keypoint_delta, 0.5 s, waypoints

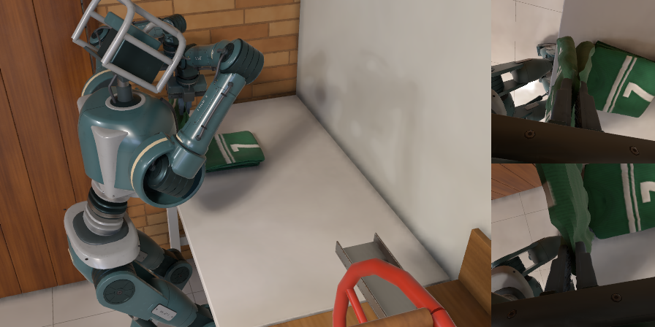R -189 814 1508, -14 95 28, 95 6 29, 8. L -235 813 1656, -6 100 -2, 96 7 29, 6. Base. Camera 1863, 0 56 83, 100 1 0

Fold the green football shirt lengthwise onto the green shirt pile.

R537503512494498498485500495 L538504511483500495492498498 B500500500
